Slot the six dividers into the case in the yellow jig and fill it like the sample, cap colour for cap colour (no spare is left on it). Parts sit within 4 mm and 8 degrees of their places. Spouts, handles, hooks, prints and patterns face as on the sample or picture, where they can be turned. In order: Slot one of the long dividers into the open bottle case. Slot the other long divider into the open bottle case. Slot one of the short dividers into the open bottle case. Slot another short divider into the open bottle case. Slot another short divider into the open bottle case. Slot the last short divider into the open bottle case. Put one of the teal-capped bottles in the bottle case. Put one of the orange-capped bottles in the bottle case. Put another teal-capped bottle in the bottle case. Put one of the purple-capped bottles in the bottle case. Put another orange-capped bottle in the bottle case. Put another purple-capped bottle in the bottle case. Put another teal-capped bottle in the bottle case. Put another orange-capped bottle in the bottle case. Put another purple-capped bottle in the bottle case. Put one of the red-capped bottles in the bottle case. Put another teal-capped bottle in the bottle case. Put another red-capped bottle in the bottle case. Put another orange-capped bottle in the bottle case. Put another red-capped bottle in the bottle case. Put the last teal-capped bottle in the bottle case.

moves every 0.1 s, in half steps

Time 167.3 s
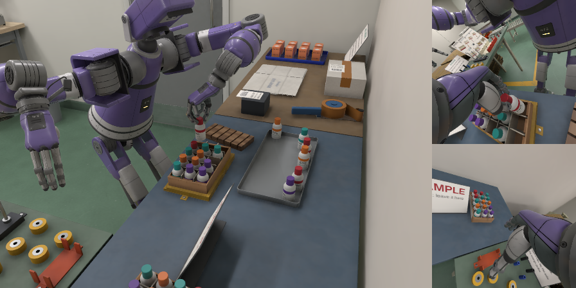C533 R406620411500600500541500409096t515488623i521606624m504606625r487607622e342606471 L482647521500600500594500533016t515469624i524437625m507437626r489457556e536586592

L493518499
hold
hold
hold
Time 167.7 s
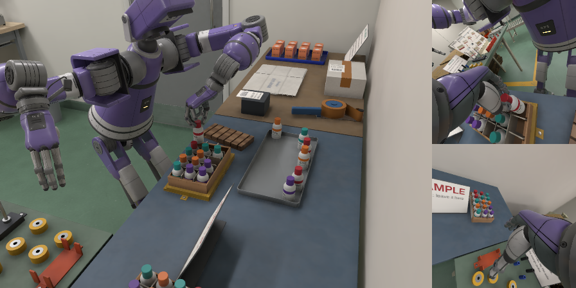C533 R407619411500600500541500409096t515488623i521606624m504606625r487607622e342606471 L481649521500600500594500533016t515469624i524437625m507437626r489457556e536587591

L501502501493500501500
L503508503489500500500
L503518503490500499500
L500528503
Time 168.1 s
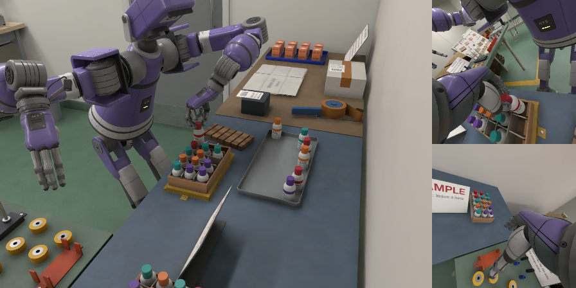C533 R407619411500600500541500409096t515488623i521606624m504606625r487607622e342606471 L481652521500600494594502533016t515469624i524437625m507437626r489457556e536589593

L500538500e503516494
L500544500e503516491
L500546500e504518493
L500542500e501518490
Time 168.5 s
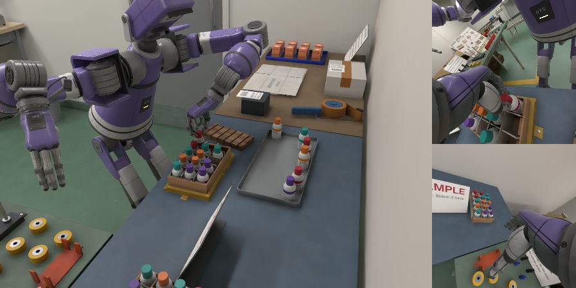C533 R407620411500600500541500409096t515488623i521606624m504606625r487607622e342606471 L481661521500600494594502533016t515469624i524437625m507437626r489457556e537592592

L500532500
L500522500
hold
hold
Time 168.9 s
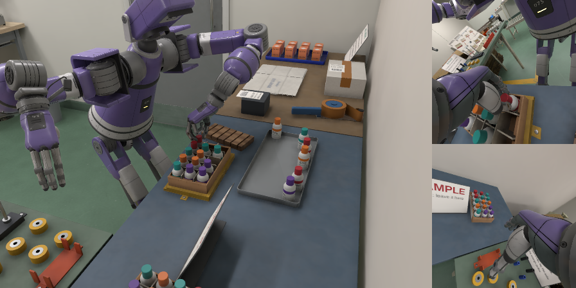C533 R407619411500600500541500409096t515488623i521606624m504606625r487607622e342606471 L481665521500600494594502533016t515469624i524437625m507437626r489457556e537595591

L500500500
hold
Lt500489497i499505499m499507497
L500502500t500496499i500502499m500502499
Lt500501500i500499500m500499500
L500502500t500501500
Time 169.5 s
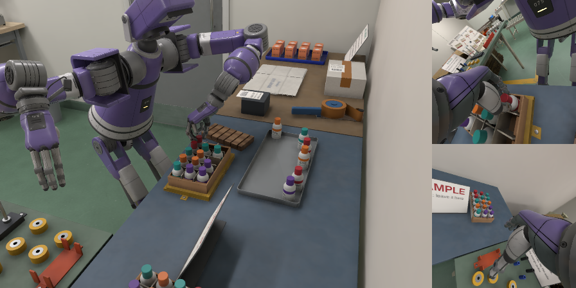C533 R407619411500600500541500409096t515488623i521606624m504606625r487607622e342606471 L481665521500600494594502533019t515470625i524436625m507436626r489457556e537595591

L500500500t500502500i500498500m500498500
L500488500t500502500i500497500m500498500
L504474501t500506500i500494500m500493500r500501501
L524458512t500508499i500492500m500491499r500501505
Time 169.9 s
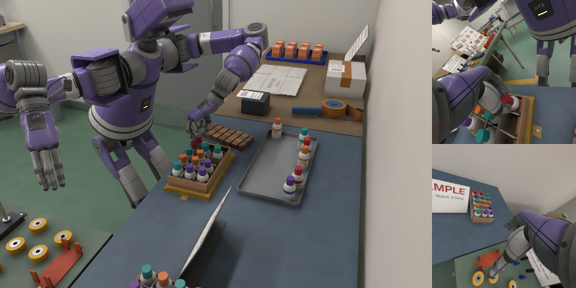C533 R407620411500600500541500409096t515488623i521606624m504606625r487607622e342606471 L482662521500600494594502533028t515474625i524432625m507432626r489458557e537594592

L548452522t500507500m500493499e498484554
L575464532501500501500t500504500r501501505e499496566
L591480539r501501505e498510568
L598492543503500500500e496516564
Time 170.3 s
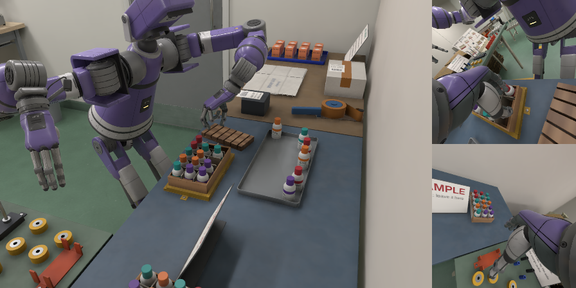C533 R407620411500600500541500409096t515488623i521606624m504606625r487607622e342606471 L498655529499600495594502533038t515480624i524427625m507426625r490459563e537594605

L595496540m500501500r500501503e495510551
L597498541504500499500e493508541
L597498541r500500501e495506534
L598498543503500500500r500500501e495506528
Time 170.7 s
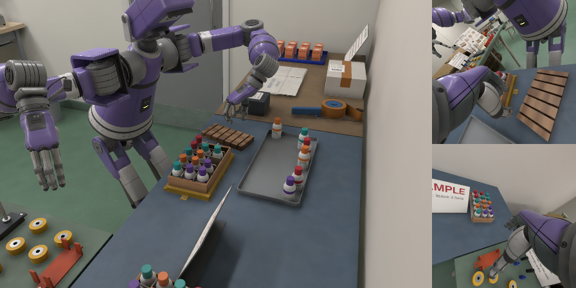C533 R407620411500600500541500409096t515488623i521606624m504606625r487607622e342606471 L519654537500600496594502533038t515480624i524427625m507427625r490460566e536596615

L597498541503500500500
L597498541504500499500
L598498543504500499500
L597498541504500499500e501500496
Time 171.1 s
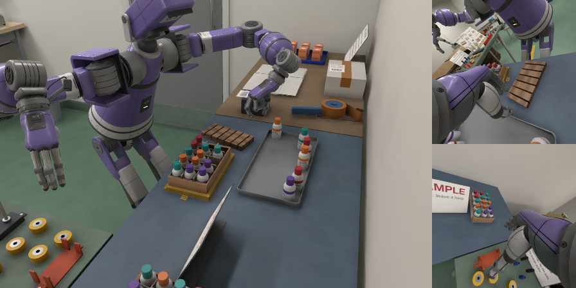C533 R407619411500600500541500409096t515488623i521606624m504606625r487607622e342606471 L537654545499600498594501533038t515480624i524427625m507427625r490460566e535598618

L595500540504500499500e504498484
L592506537e504500482
L578516534
L550524521
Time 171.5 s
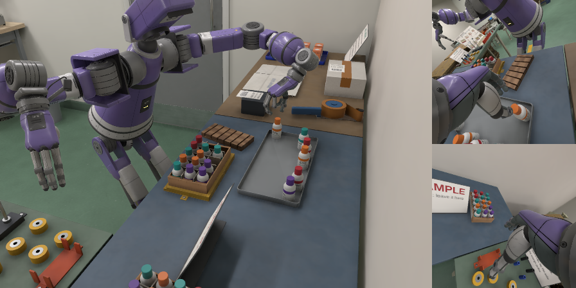C533 R407620411500600500541500409096t515488623i521606624m504606625r487607622e342606471 L557656554499600499594501534038t515480624i524427625m507427625r490460566e536598615

L523526508
L504518501
hold
hold
hold
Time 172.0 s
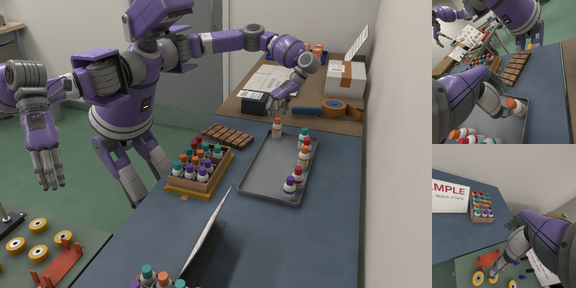C533 R407619411500600500541500409096t515488623i521606624m504606625r487607622e342606471 L558659555500600500594500533038t515480624i524427625m507427625r490460566e537600614

L500512500t500495500i499504500m500505500
L500522500
L500528500t500495500i500504500m500505500
L500528497t500495500i500504500m500505500
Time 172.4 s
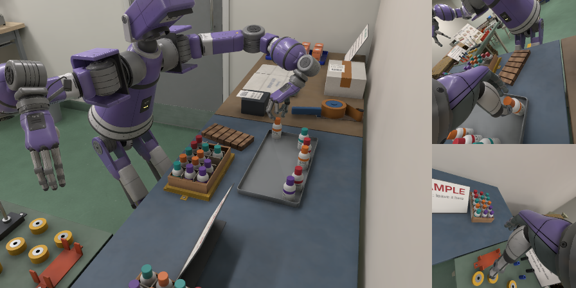C533 R407619411500600500541500409096t515488623i521606624m504606625r487607622e342606471 L558662555500600500594500533029t515475624i524431625m507432625r490460566e537602613

L500522497t500496500i500504500m500505500
L500516500t500496500i500504500m500505500
Lt500495500i500504500m500505500
Li500504500m500505500
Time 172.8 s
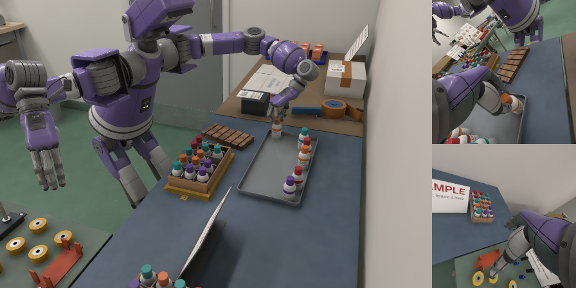C533 R407619411500600500541500409096t515488623i521606624m504606625r487607622e342606471 L558666555500600500594500533020t515471625i524435625m507437625r490460566e537604613

Lt500501500i500504500m500499500
Lt500498499i500501500m500501499
L500488500t501491497i500502499m499504498r500500499
L497470497t501485496i499503499m499507498r500500497
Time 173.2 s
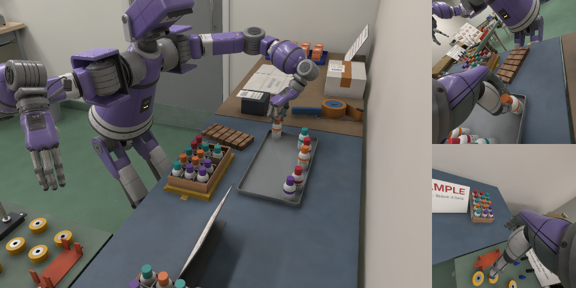C533 R407620411500600500541500409096t515488623i521606624m504606625r487607622e342606471 L558665555500600500594500533019t515471624i524437625m506438625r490460566e537603613

L486446486t501488497i499504499m500506498e499472501
L469434469i499505499r500500497e497466500
Re499496501 L449440450t500489497i499506498m500507497r500500497e500470492
L433456434501498501500t500487497i499507498e501476482
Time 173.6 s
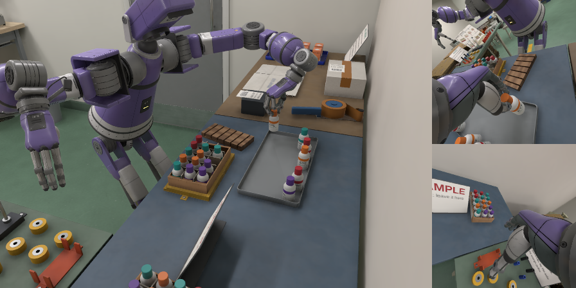C533 R407620411500600500541500409096t515488623i521606624m504606625r487607622e342606471 L554655550500600500594500533017t516469624i524436626m507438626r490460563e536597613

L426468427t501486496m499508497r500500497e503480477
L421474423500496500500r500500497e502484469
L421474423e502486466
L421474423499496501500t501486496i499507498r500499497e502482455
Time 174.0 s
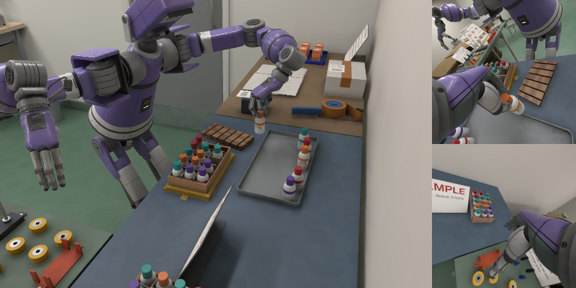C533 R407620411500600500541500409096t515488623i521606624m504606625r487607622e342606471 L536647533500600501594499535016t515469624i524437625m506439625r490460559e537594606

L423474425499496501500e499476452
L424476426499496501500
L421476423500496500500r500499499
L424476426500496500500e492478439
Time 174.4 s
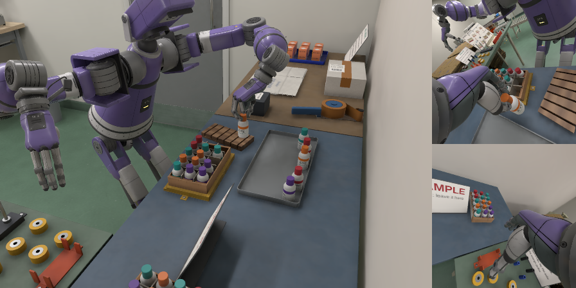C533 R407620411500600500541500409096t515488623i521606624m504606625r487607622e342605471 L520642517500600501592500538016t515469624i524437625m506439625r490459556e537589595

L424474426499496501500e488474435
L423476425497496500500e485478432
L421482423e481480428
L427498429499498501500e479488430
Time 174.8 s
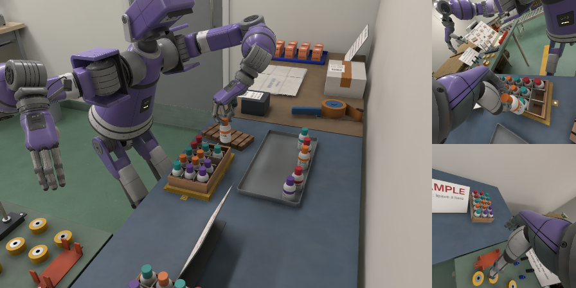C533 R407619411500600500541500409096t515488623i521606624m504606625r487607622e342606471 L503637501501600500592499540016t515469624i524437625m506439625r490458556e533584580

L441530443
L460560461
L483562483
L496542496
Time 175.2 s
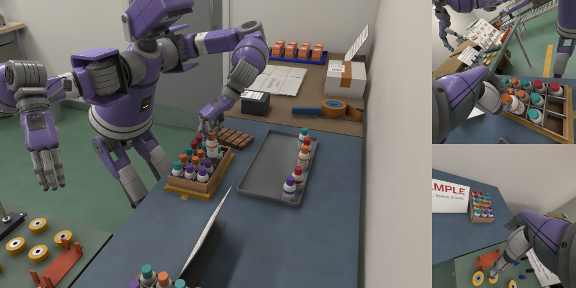C533 R407620410500600500541500409096t515488623i521606624m504606625r487607622e342605472 L494647492500600500591500541016t515469624i524437625m506439625r490458556e531588570

L501520501
Lt499491498i499505499m500505498r500499499
hold
L500500500i499505498
